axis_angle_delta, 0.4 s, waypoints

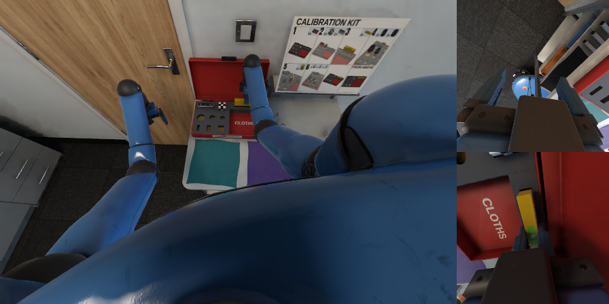R 625 -350 87, 0 -1 -100, 91 -40 1, 19. L 632 147 115, 0 0 -100, 0 -100 0, 94. Base. Head -22 66. Camera 86 -23 775, 38 -15 -91, -37 -93 0

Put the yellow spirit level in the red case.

right position: 0.0 -0.1 -0.8; rotation: 1.00 -0.07 -0.05 0.5; gripper: 1.1
left position: -0.1 0.0 0.0
base: 0.0 0.0 0.0
